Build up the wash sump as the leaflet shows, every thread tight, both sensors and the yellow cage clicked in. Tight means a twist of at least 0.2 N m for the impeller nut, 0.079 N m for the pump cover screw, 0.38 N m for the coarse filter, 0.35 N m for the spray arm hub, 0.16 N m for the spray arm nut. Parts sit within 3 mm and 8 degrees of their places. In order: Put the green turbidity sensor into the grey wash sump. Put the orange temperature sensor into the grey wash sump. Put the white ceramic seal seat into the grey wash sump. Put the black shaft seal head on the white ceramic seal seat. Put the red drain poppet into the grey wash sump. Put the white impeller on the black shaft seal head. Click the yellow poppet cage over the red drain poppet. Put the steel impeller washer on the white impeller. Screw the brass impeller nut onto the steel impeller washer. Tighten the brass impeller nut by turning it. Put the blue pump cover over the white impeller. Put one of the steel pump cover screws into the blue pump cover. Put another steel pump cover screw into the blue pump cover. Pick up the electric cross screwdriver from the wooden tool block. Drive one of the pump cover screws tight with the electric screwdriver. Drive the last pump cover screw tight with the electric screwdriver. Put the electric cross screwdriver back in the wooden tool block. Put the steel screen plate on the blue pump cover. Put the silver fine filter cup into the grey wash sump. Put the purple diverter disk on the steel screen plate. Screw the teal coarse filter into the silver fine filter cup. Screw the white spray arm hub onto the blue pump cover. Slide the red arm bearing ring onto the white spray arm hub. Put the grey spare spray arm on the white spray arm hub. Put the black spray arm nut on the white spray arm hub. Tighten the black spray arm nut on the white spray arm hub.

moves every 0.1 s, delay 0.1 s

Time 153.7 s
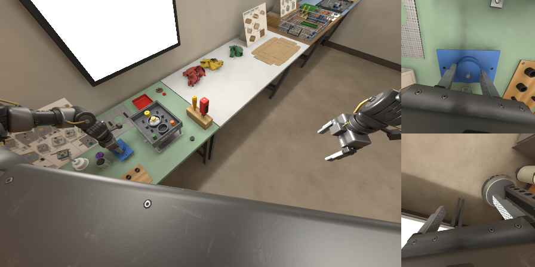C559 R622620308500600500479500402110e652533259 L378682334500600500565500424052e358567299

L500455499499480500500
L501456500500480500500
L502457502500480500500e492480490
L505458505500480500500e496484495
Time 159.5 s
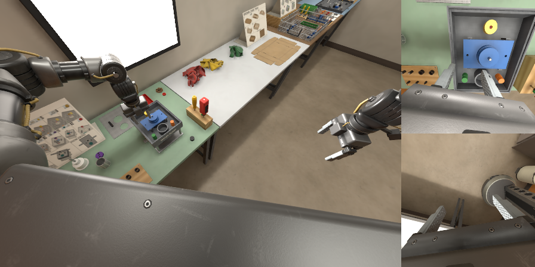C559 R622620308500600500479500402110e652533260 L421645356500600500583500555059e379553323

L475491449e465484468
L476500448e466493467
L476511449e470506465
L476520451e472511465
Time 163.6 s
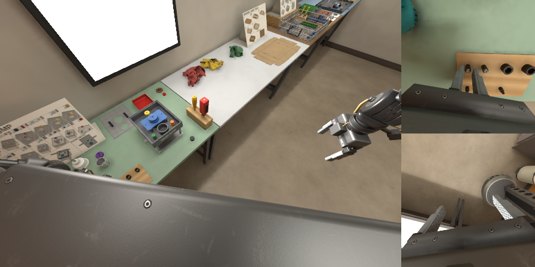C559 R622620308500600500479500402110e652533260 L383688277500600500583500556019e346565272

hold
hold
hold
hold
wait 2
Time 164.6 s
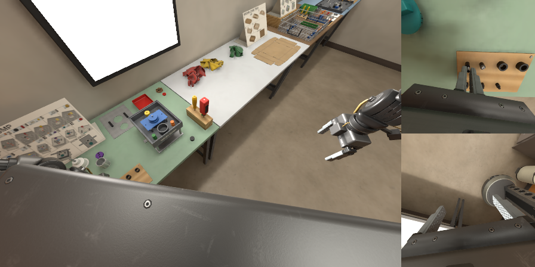C559 R622620308500600500479500402110e652533259 L383683277500600500583500556008e344562269

L519479543
L520480548
L521481550
L521480549
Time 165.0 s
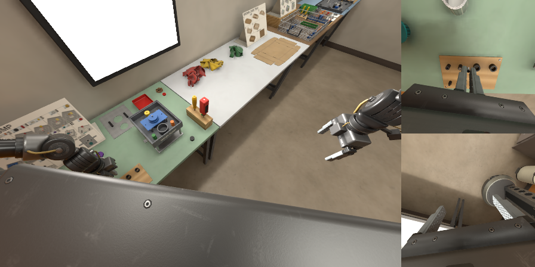C559 R622620308500600500479500402110e652533259 L391673295500600500583500556008e346562275

L521480548
L521480548e518500538
L522480549e519496539
L521479549
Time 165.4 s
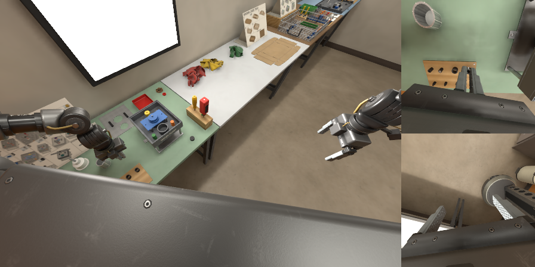C559 R622620308500600500479500402110e652533260 L399665315500600500583500556008e352563290

L521479549
L521480549
L521480548
L521480548
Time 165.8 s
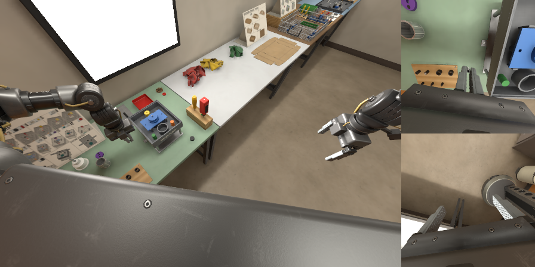C559 R622620308500600500479500402110e652533259 L408656335500600500583500556008e361561304

L521479548
L521482547e531485532
L518493540e530487528
L514505532e526495522
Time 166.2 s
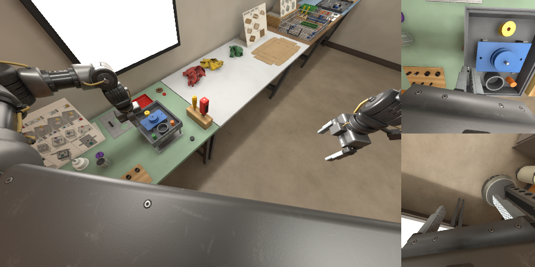C559 R622621308500600500479500402110e652533259 L416649355500600500583500556008e372557317

L507516518
L502520507
L499516500
L499509499
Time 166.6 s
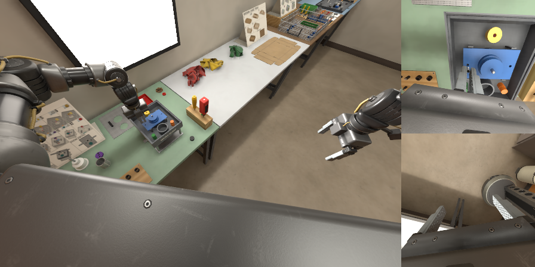C559 R622620308500600500479500402110e652533259 L419654361500600500583500556008e380558323

hold
hold
hold
hold
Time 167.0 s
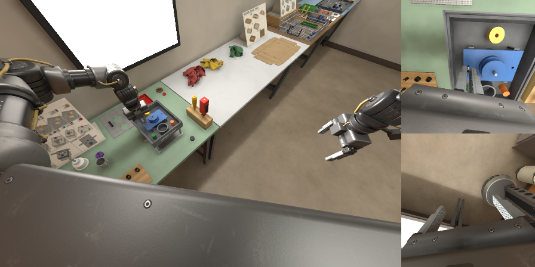C559 R622620308500600500479500402110e652533259 L419656361500600500583500556008e380559323

hold
hold
hold
hold
L500503499
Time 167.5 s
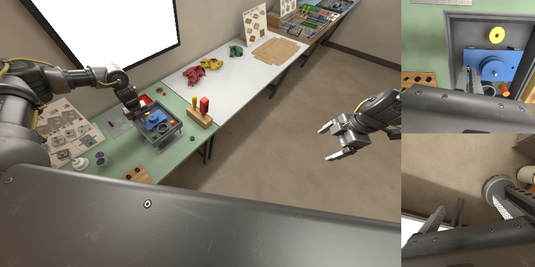C559 R622620308500600500479500402110e652533260 L419656361500600500583500556008e380559323

L500505499
L500506499
L500506500
L500507500
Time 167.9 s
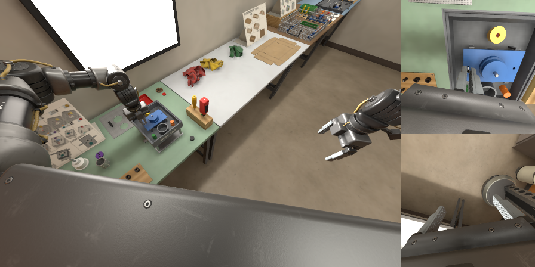C559 R622620308500600500479500402110e652533259 L419657361500600500583500556008e380560323

L500507500
hold
hold
L500501499500500500511
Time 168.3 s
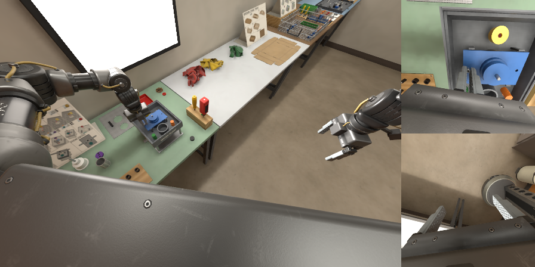C559 R622620308500600500479500402110e652533259 L419660361500600500583500556008e381561324

hold
hold
hold
hold
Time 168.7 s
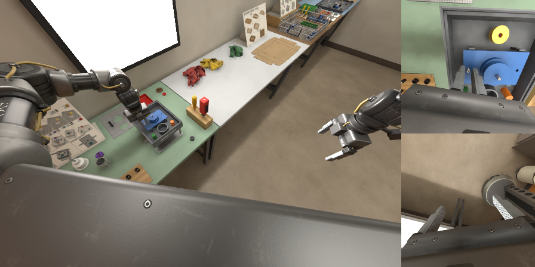C559 R622620308500600500479500402110e652533259 L419660361500600500583500556019e381561324

hold
L500499500
L500495500
L498491498
L489487487
L479486474
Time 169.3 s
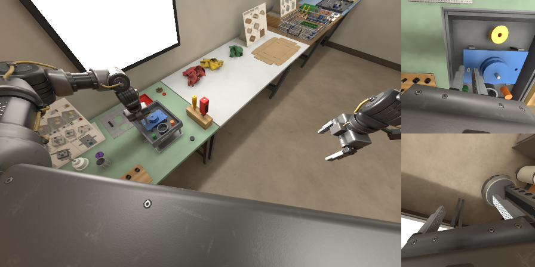C559 R622620308500600500479500402110e652533259 L419658361500600500583500556019e380561323

L471489462
L467494456
L468502453
L471510453e469500463
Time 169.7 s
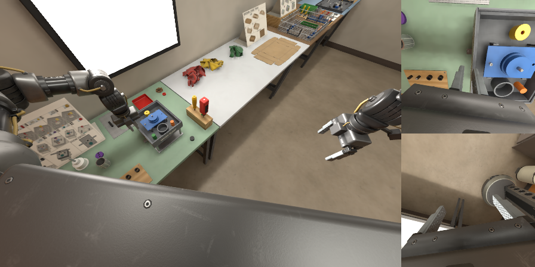C559 R622620308500600500479500402110e652533260 L409654347500600501583500556019e367558312

L475516453e474501465
L477518452
L480519450
L482520449
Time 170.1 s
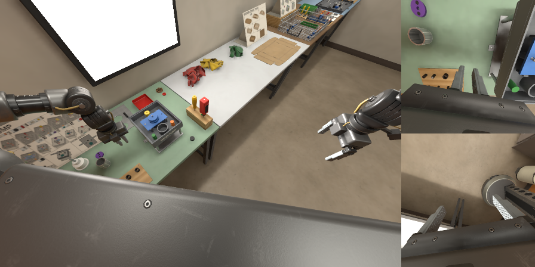C559 R622620308500600500479500402110e652533259 L399658330500600500583500556019e356559297

L485520448
L488520449
L492521448
L495521448
